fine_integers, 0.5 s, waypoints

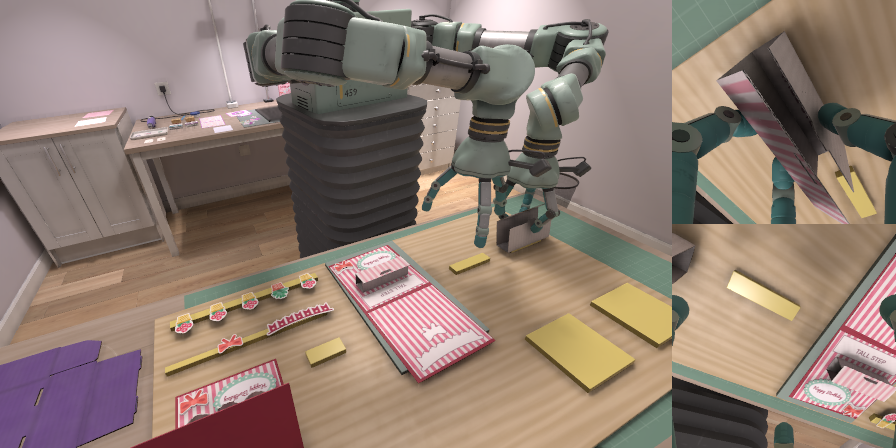R 488 -18 128, 0 -7 -100, -6 -100 7, 142, tips 0 -80 147, 70 40 147, -70 40 146. L 485 155 62, 0 0 -100, 100 -7 0, 42, tips 0 36 146, 22 -13 145, -21 -13 145. Base. Camera 850 -472 459, -76 37 -53, 47 88 -6
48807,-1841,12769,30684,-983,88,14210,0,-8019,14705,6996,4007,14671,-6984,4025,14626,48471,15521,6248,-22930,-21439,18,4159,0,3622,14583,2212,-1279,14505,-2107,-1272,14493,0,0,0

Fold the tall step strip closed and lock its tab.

48819,-1671,12951,30659,-985,56,14210,0,-8028,14704,6982,3986,14603,-6983,4015,14631,48951,15455,6267,-22938,-21442,28,860,0,2137,14307,711,-389,13971,-584,-353,14016,0,3,4
